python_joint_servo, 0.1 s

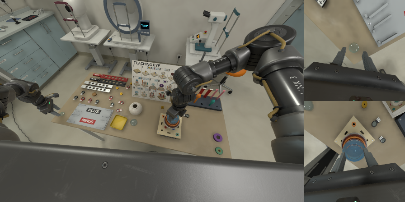R joints 95 12 -114 124 -68 -8 151, 380 -105 1031, 0 0 -100, 75 -66 0, 54. L joints 72 61 -125 40 -46 29 28, 415 734 900, 0 0 -100, -84 -55 0, 50. Torso joints 899. Base. Camera 121 4 1581, 54 4 -84, 7 -100 0
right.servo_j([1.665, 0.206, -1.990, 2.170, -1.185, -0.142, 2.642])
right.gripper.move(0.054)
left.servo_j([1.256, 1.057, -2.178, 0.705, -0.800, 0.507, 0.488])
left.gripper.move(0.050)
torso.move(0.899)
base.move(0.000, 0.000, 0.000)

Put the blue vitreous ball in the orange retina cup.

right.servo_j([1.660, 0.207, -1.993, 2.170, -1.185, -0.150, 2.641])
right.gripper.move(0.045)
left.servo_j([1.257, 1.058, -2.178, 0.707, -0.801, 0.505, 0.488])
